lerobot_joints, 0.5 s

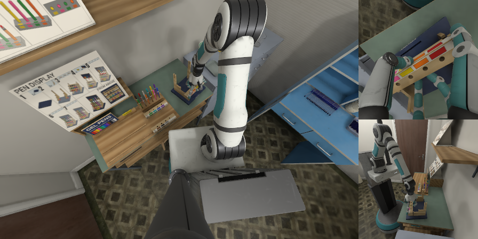R joints 0 37 112 1 31 -42, 547 3 934, 0 1 -100, 75 66 0, 39, tips 0 -29 147, 92 -30 144, 15 22 146, -15 22 146, -99 -32 141. Torso joints 786. Base. Camera -2 181 1706, 36 -4 -93, -11 -99 0
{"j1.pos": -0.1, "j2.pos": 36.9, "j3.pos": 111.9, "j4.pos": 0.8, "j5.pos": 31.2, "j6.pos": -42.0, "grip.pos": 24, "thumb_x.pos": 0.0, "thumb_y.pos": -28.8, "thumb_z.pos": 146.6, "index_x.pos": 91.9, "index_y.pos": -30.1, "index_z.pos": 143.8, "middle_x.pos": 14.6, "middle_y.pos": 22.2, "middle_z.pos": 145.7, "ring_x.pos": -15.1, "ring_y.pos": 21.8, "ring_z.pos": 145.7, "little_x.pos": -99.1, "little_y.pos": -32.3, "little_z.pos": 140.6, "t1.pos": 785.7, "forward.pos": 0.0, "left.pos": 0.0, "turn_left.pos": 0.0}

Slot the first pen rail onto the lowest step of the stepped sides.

{"j1.pos": -1.0, "j2.pos": 38.7, "j3.pos": 110.2, "j4.pos": -0.7, "j5.pos": 32.1, "j6.pos": -39.8, "grip.pos": 15, "thumb_x.pos": 0.0, "thumb_y.pos": -15.5, "thumb_z.pos": 141.1, "index_x.pos": 89.2, "index_y.pos": -29.2, "index_z.pos": 144.7, "middle_x.pos": 13.6, "middle_y.pos": 12.1, "middle_z.pos": 141.7, "ring_x.pos": -13.7, "ring_y.pos": 11.1, "ring_z.pos": 141.7, "little_x.pos": -101.1, "little_y.pos": -32.8, "little_z.pos": 139.5, "t1.pos": 785.7, "forward.pos": 0.0, "left.pos": 0.1, "turn_left.pos": 0.0}
